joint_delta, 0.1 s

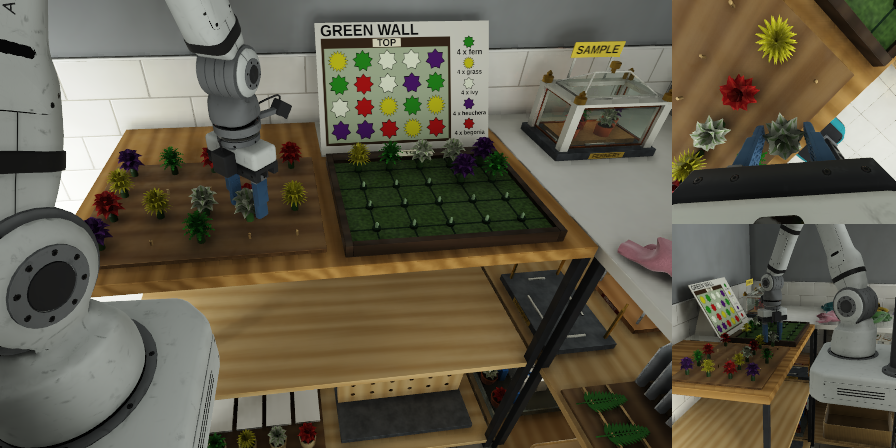R joints 25 19 136 0 25 18, 387 -151 84, 0 0 -100, -68 -74 0, 51. Torso joints 512. Base. Camera -199 -246 499, 78 -7 -62, -8 -100 2

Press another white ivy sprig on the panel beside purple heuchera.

R530469451501582469489
